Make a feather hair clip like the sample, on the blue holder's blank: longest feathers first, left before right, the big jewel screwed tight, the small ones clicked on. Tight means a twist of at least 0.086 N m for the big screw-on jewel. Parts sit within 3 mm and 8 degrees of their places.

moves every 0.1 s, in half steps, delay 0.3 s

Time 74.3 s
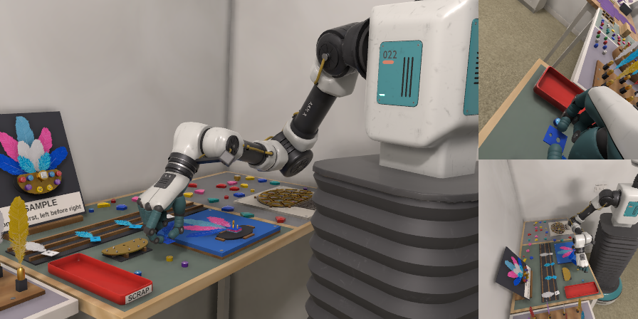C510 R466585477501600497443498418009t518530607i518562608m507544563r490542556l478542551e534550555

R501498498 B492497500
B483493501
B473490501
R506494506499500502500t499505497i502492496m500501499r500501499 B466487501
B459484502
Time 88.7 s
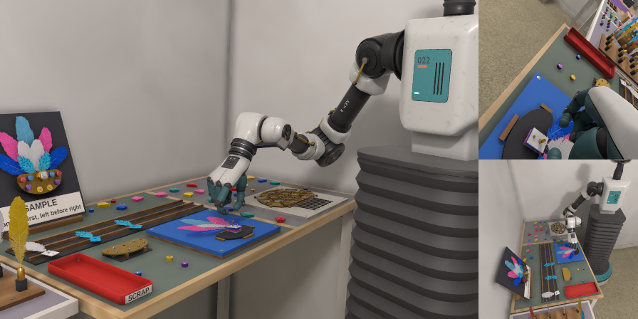C510 R497583526500600501444501417015t517525607i518568608m507543572r490541563l479539556e563551602

Rl501500502 B502501502
Rr500499501 B509502509
Rr500499501 B520504520
B530507530
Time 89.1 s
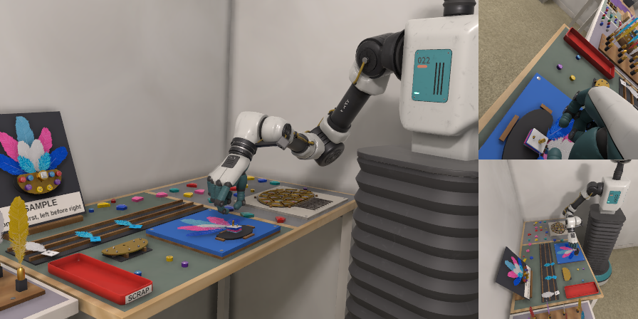C510 R497583526500600501444501417015t517525607i518568608m507543574r490541565l478539558e563551601

B538510537
B543511543
B546512547
B546513548
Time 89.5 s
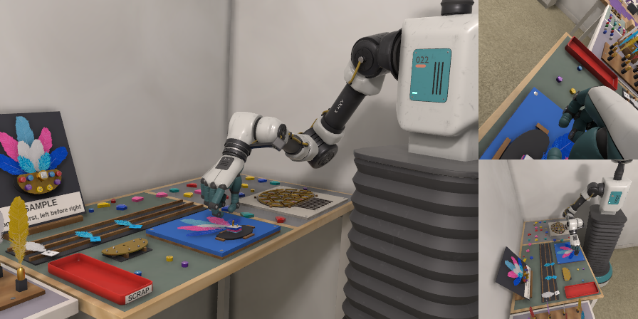C510 R491583511500600501450501414015t517525607i518568608m507543574r490540566l479539559e549552586

B544512545
B540511541
B534509535
B526506526
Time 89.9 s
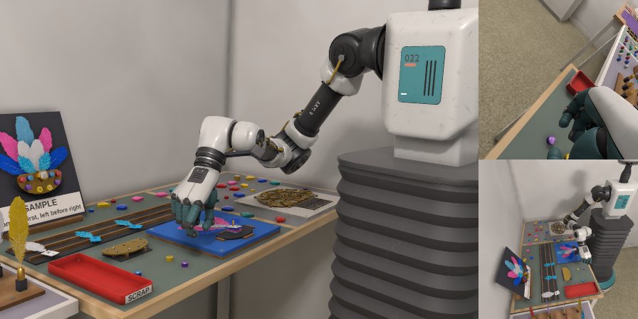C510 R480583476500600502462502407015t517525607i518568608m507543574r490540566l479539559e528551561

B517503516
B506501506
hold
hold
